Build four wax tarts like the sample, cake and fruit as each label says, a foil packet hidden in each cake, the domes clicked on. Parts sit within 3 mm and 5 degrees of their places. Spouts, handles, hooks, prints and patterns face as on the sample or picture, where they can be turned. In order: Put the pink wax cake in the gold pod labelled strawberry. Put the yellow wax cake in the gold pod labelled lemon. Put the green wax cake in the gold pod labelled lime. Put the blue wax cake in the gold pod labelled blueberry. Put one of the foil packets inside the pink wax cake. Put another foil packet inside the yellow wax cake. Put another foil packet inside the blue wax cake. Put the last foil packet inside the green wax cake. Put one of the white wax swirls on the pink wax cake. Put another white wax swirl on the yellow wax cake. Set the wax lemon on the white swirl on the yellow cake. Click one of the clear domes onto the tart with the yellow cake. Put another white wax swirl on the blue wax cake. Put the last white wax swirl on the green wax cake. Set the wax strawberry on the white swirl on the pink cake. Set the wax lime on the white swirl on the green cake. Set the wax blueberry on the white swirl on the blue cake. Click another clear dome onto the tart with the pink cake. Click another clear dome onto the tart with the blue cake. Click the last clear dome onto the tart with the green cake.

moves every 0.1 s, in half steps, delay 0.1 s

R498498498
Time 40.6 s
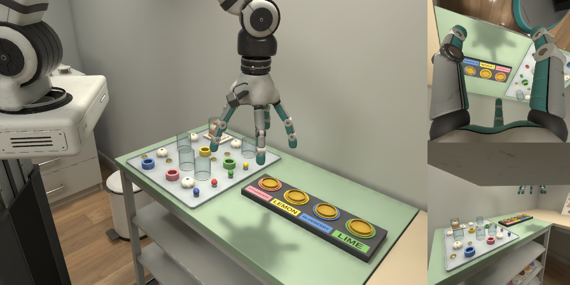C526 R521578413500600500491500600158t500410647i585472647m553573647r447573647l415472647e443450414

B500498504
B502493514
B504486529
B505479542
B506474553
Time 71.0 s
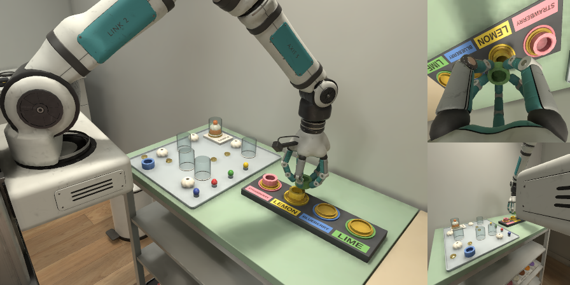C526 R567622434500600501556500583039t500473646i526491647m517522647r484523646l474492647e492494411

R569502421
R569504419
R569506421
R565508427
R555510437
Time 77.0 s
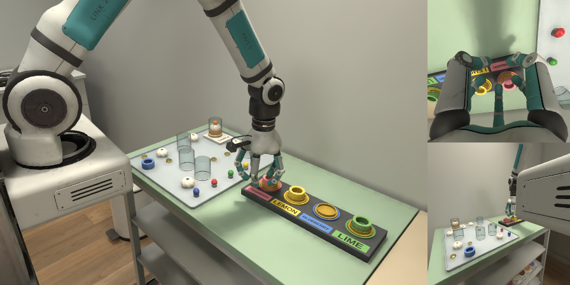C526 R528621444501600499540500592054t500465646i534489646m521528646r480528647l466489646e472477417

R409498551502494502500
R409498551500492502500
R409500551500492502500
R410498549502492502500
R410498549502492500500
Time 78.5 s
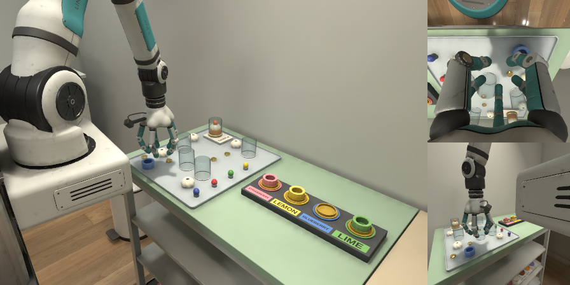C526 R456623486501600499520500598054t500465646i534489646m521528646r480528647l466489646e439472437

R458526524500496502500
R480526510
R494518500
hold
R500498498502500500500
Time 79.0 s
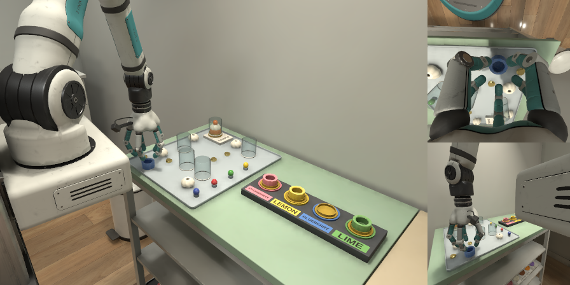C526 R446629492500600499517501598054t500465646i534489646m521528646r480528647l466489646e435477444

hold
hold
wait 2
R502498496
R502498494
hold
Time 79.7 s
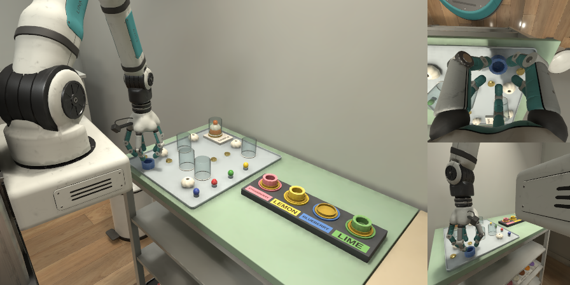C526 R446629492500600500517500598054t500465646i534489646m521528646r480528647l466489646e436477444

hold
hold
R500518498
R500536498
R500540498
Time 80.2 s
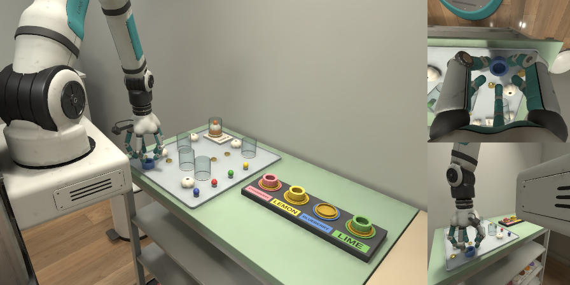C526 R446633492500600500517500598054t500465646i534489646m521528646r480528647l466489646e436479447

R500532498
R500518496
hold
hold
hold
Rt500503500i497500500m498498500r502497500l503501500
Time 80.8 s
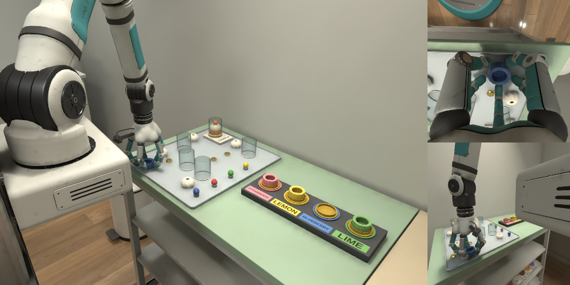C526 R446638492500600500517500598054t500465646i534489646m521528646r480528647l466489646e437482450

Rt500504500i496501500m497496500r503496500l504501500
Ri496501500
R500498498t500504500i496501500m497496500r503496500l504501500
Rt500504500i496501500m497496500r503496500l504502500
Rt500504500i496501500m497496500r503496500l504502500
Rt500504500i496501500m497496500r503496500l504502500
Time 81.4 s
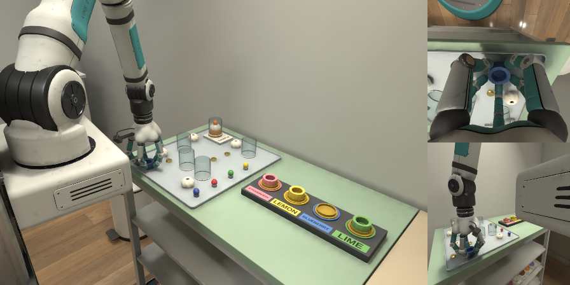C526 R446638492500600500517500598042t500471646i528491646m517524647r483523647l472491646e437482450

Rt500499500i501500500m500501500r500500499l504501500
Rt500502499i497501499m497496498r503496498l503501499
Rt500506498i492503497m495492496r506492496l507502497
R500488498
R502470496r505493497
R516452488t500505498i493503497m494494497l506502497
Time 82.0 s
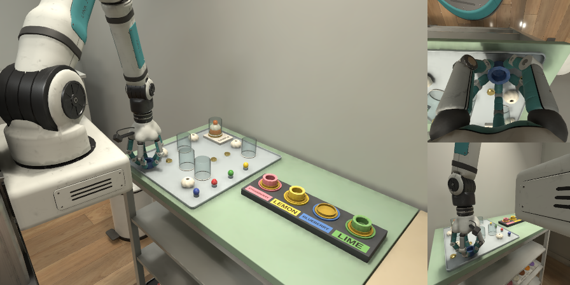C526 R446635492500600500517500598039t500472647i527491647m517522647r484522647l474491647e437481448

R536438478
R558438467500502500500
R576450457
R586462453500502500500m497492497r506494497
R590472451
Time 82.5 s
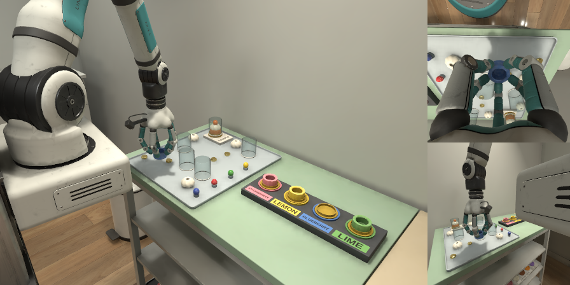C526 R463621483500600500519500598039t500472647i527491647m515523647r484521647l475492646e443471434

R593482449498502500500
R593488449
R595492449500502498500
R595494449
R595496447500502498500
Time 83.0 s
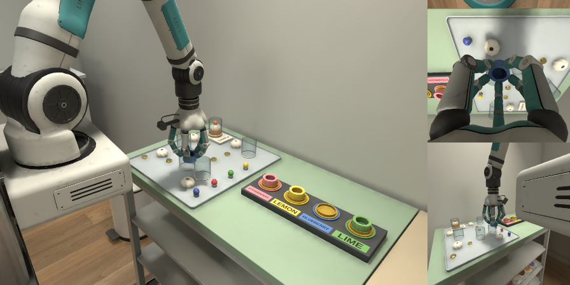C526 R486618470499600500520500598039t500472647i527491647m516523647r484521647l475492646e451470427

R595498447498504498500m498491496r505495497l504502498
R595500449
R593502449
R593502449500502500500
R593502449
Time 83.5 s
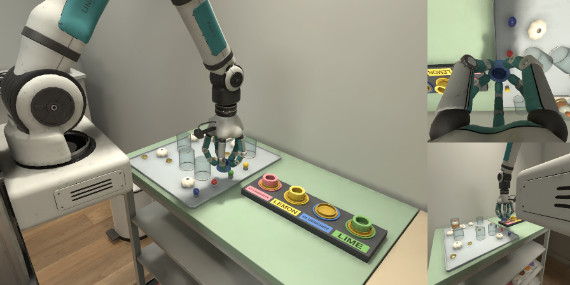C526 R515619455499600500523500597038t500472647i527490647m516522646r485521646l475492646e466474420

R595504447500502498500i494504497m498493498r504496498l502501499
R595504447500502498500i493505496l503501499
R593504449500502498500i493505497r503496498
R593504449500504498500i492505497m497492497r504495498
R593506449m497491497
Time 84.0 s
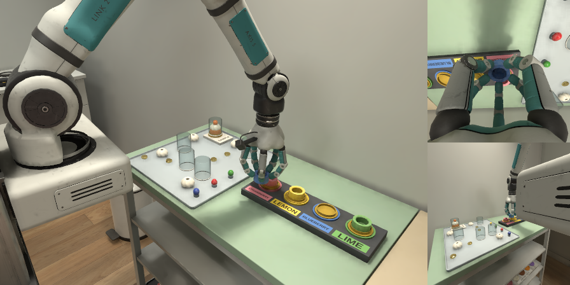C526 R541620442500600501525500597039t500472647i527490646m517523647r485522647l475492646e479481414

R593506449m497492497
R593506449498502500500i494504497m498493497r503496498l502500500
R593508449t500504498i495504497r503497498l501500500
R588512453500502498500
R580512455i494505497r503497498
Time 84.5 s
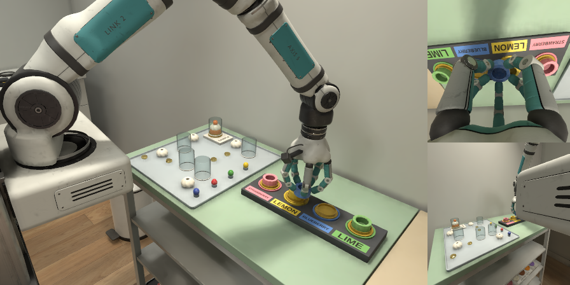C526 R564622429499600500526500597039t500472647i527490646m516523646r484522647l474492646e490490410

R562514465500502498500t500505498i493505497r503496498l502500499
R538518478i492505497m498492497r504495498l503500499
R516516490t500506498m497491497l504501499
hold
hold
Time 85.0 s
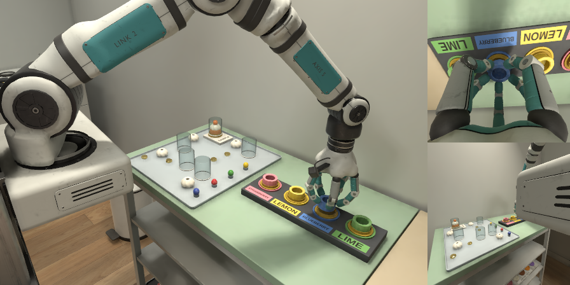C526 R576627423500600500527500596039t500472646i527491646m516523647r484522647l475492646e498501406

R498498500t500506497i493505497m498492497r504495497
Rt500504498i495504498m499494498r503497498l501500499
hold
Rm498493497
Rt500505498i492505497m497492497r504496498l503500499
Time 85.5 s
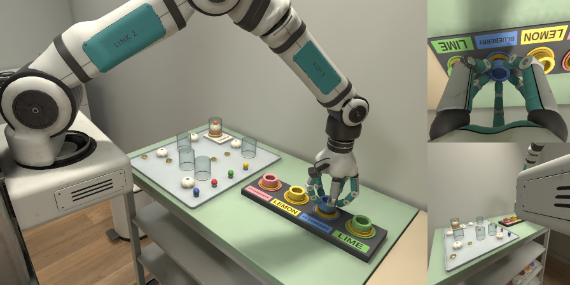C526 R576627423500600500527500596039t500472646i527491646m516523647r484522647l474492646e498501406

Rm497491497r504495498
Ri491506496
R500500500t500506498i493505497
R502508500r505495497l503501499
R502514500
R500516498
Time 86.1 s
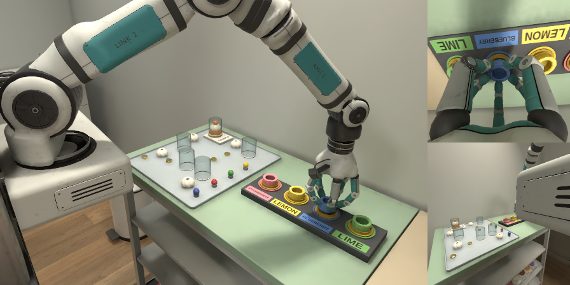C526 R577629423500600500527500596039t500472646i527491646m516523647r484522647l475492646e499502406

R498512498t500504499i495504498m499494498r503497499l501500500
hold
Rt500504498m499493497r503497498
Ri492505496m497491496r504496497l502500499
Rt500505497r504495497l503501499
Rt500503499i495503498m498495498r502497499l502500499
Rt500501500i500501500m500500501r500500501l500500501
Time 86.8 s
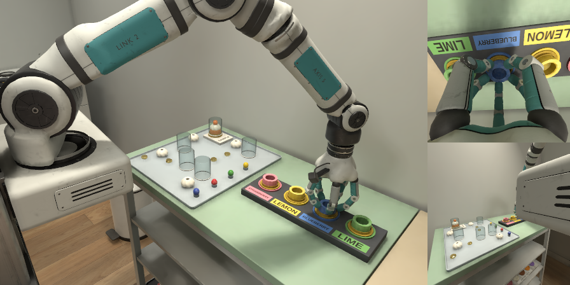C526 R577630423500600500527500596039t500472646i527491646m516523646r484522646l474491646e500503407

Rt500499500i501500500m501501500l499500500
Rt500499500i501500500r500501500
Rt500499500i501500500m501500500r500501500l499500500
Rt500498500i501500500m501501500r499501499l498499500
Rt500495500i504499500m503504500r497504500l495498500
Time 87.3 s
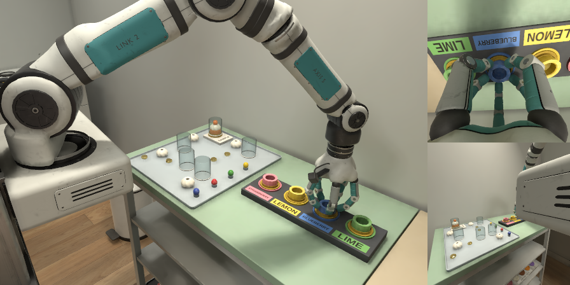C526 R577631423500600500527500596043t500470646i529490647m517525647r483523647l473491646e500503407

Rt500495500i505498499m504504499r496506499l494498500
Rt500496500i504499500m503503500r496505500
Ri502500500r498503500
hold
hold
R498492500
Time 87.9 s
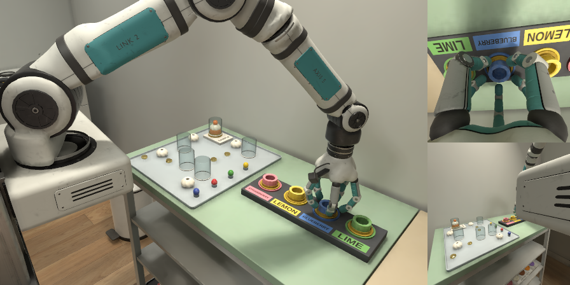C526 R577631423500600500527500596054t500465646i534489647m521528647r480528647l467489646e500503407

R498478500
R500468498
R500466498
R498474498
hold
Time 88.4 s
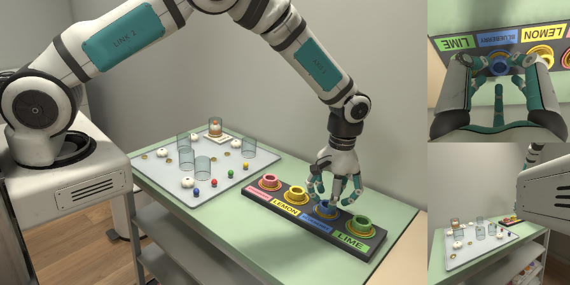C526 R577624423500600500527500596054t500465646i534489647m521528647r480528647l467489646e497499406

hold
hold
R498498500
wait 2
R498498502
hold
R496498500
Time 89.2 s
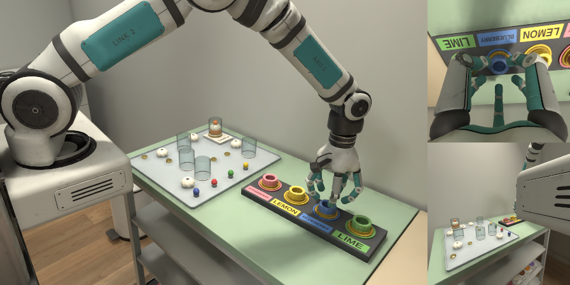C526 R577624423500600500527500596054t500465646i534489647m521528647r480528647l467489646e497499406

hold
hold
Rl499500500
Rt500493503i509497503m504505502r496505502l490497503
Rt500476505i531490505m514519504r486519504l466489504
Rt500461504i554482498m523532503r475534503l442481496
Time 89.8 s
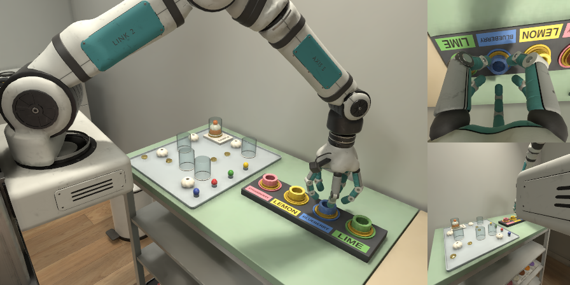C526 R577624423500600500527500596067t500458649i543487650m525533649r476533649l458486649e497499406

Rt500455498i563479485m527537498r473537499l437480486
Ri546485483m521529495r479529495
Rt500481495l477493487
Ri513496491r495507497l488496491
Ri509497493l491497493
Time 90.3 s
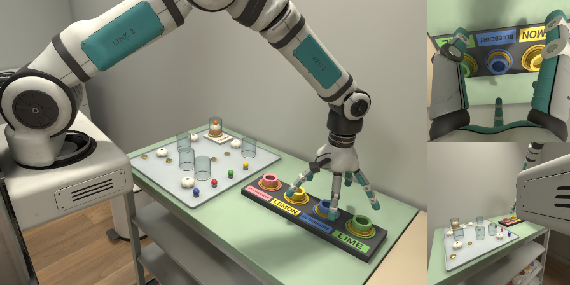C526 R577624423500600500527500596158t500412647i604466636m552571647r448571647l396466636e497499406

Ri507497494l494498495
R498496500t500504500i505498496m499499500r501499500l496498496
R490488512t500508500m497496500r503495500l498499498
R480478526t500511500m495493500r505493500
R466474548t500511500m494492500r506492500
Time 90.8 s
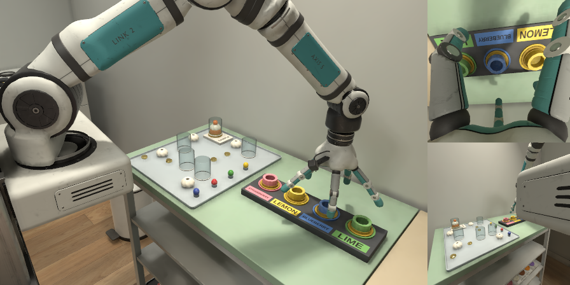C526 R575622426500600500527500596151t500418647i613463629m550568647r450568647l387463629e495497407

R451476566t500508500m493491500r506492500
R443478579t500506500m493491500r507491500
R441482585t500504500m493491500r507491500
R439484585t500505500m493491500r507491500
R439486585t500506500m493491500r507491500
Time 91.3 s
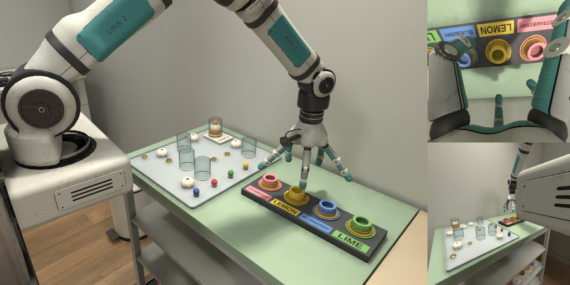C526 R560616447500600500527500596123t500428647i613463629m540555647r460555647l387463629e487490417

R439488585t500507500m493490500r507490500
R439488585t500508500m493490500r507490500
R439488585t500508500m493490500r507490500
R439488585t500508500m493490500r507491500
R439488585t500508500m493490498r507490499
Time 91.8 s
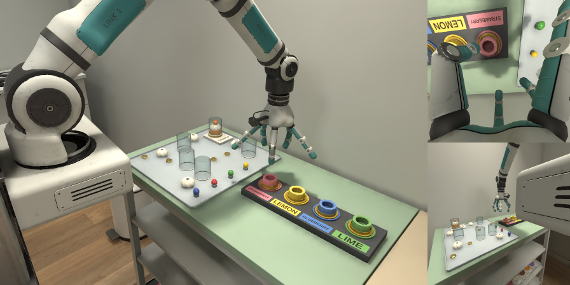C526 R544614471500600500527500596092t500440647i613463629m530541647r470542647l387463629e478486427

R441490585t500508500m493490494r507490495
R441490585t500509500m493490490r507490491
R439490583t500510499m494491488r506491488
R439488583t500511497m494492491r506492490
R441490583t500511493m494492495r506492494
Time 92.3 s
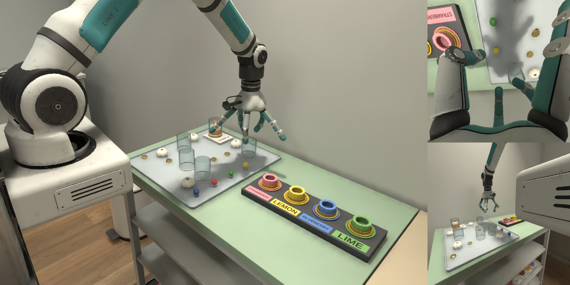C526 R529611493500600500527500596062t500452646i613463629m520527636r480528637l387463629e471486435

R445492577t500511491m495493498r506492497
R453496568t500510489m498497499r502497499
R468530546t500510492m498497500r502497500
R482570524t500510495r501498500
R492588508t500509498
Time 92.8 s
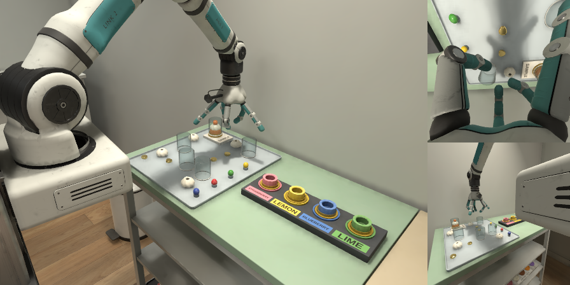C526 R516618511500600499527501596037t500470633i613463629m515520633r485520633l387463629e467493447

R496584502t500498502m499498499r501498499l501500501
R498566498t500501498i498501502m496494496r504495496l504502504
R500546496t500503500i500501500m499500500r501500500l500501500
R500522496t500505499m500501501r500501501l499500499
R500506498i501500499l498499498
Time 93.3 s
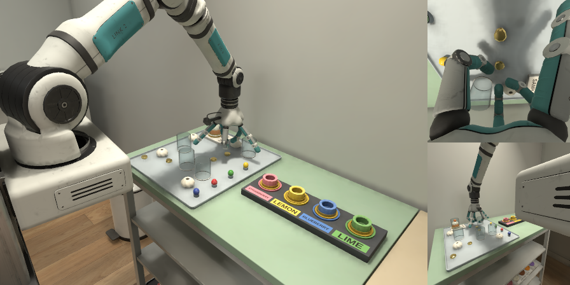C526 R516634512500600500527500596029t500476633i612464630m513518632r487518631l388464630e470502452

Rr499501501
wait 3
R500498496
R502496494
hold
hold
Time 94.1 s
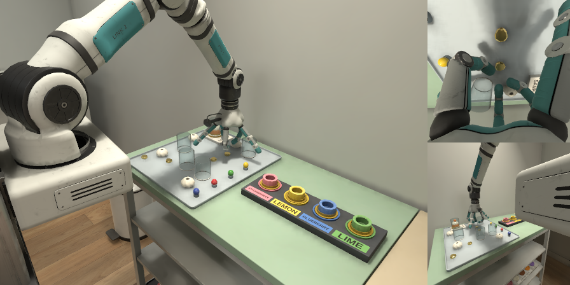C526 R516634512500600500527500596030t500476633i613464629m513519633r487519632l387463629e471502452

hold
R498510498500502500500
R498524498
R500534498
R500538498
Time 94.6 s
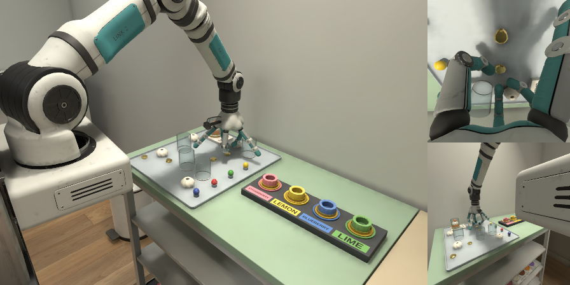C526 R516639512500600500528500596030t500476633i613464629m513519633r487519632l387463629e472505453

R500534498
R498524496
R498510496
hold
hold
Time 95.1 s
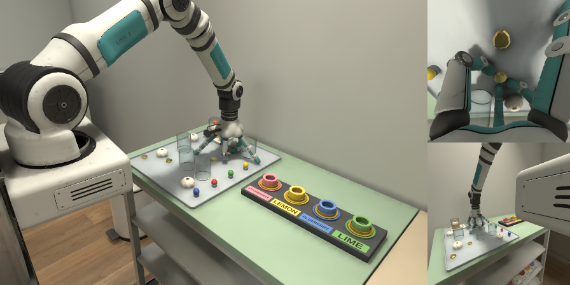C526 R516644512500600500528500596030t500476632i613464629m513519632r487519632l387463629e473509455

Rt500503500m499497500r502497500
Rt500505500m498496500r502496500
hold
Rt500504500m497496500r503496500
Rt500504501
Rm497496501r503497501
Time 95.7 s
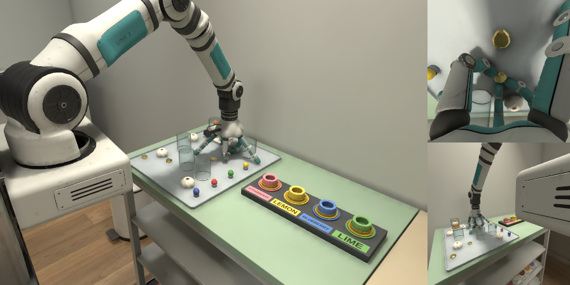C526 R516644512500600500528500596021t500482632i613464629m511516632r489514632l387463629e473509455

Rt500499500m500501500r503496500
Rr503496500
Rr503496500
Rt500502500i498500502m499498500r500500499l502501502
R498492494i496501504r499500500l504501504
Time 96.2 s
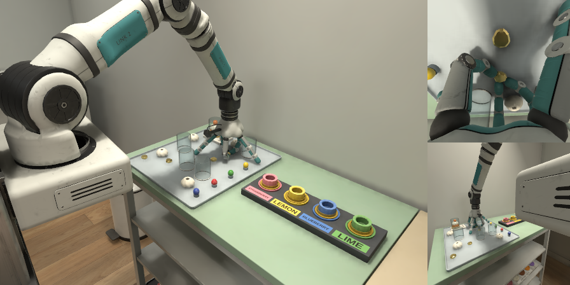C526 R516644512500600500528500596018t500481632i613464629m511516632r492511632l387463629e473509455

R498470496i495501504r499500499l505502504
R500440496t500502499i497501502m499498499
R502416494
R508418482500498500500i498501502l502501502
R516440464500496500500
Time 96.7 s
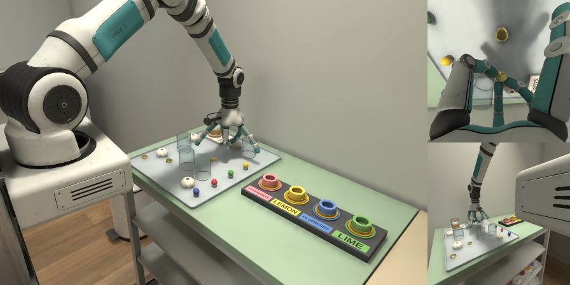C526 R517629510500600500527500596017t500483633i609465633m511515633r491511632l392465633e470498449

R531464442500494500500
R543484420500492500500
R547496406500490500500
R549498402500490500500l501500500
R549498402498490500500i500500499
